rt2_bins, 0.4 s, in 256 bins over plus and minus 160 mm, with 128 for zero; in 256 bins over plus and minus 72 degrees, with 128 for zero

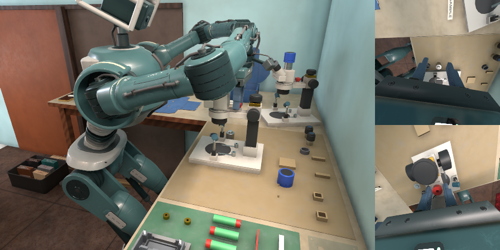R 403 -68 194, -1 1 -100, -33 -94 0, 28. L 417 165 192, 0 0 -100, 88 -47 0, 46. Base. Camera 325 -852 472, -9 91 -41, 100 10 -1

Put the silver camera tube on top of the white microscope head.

0 128 128 128 128 129 119 255 128 128 128 128 128 128 149 128 128 128
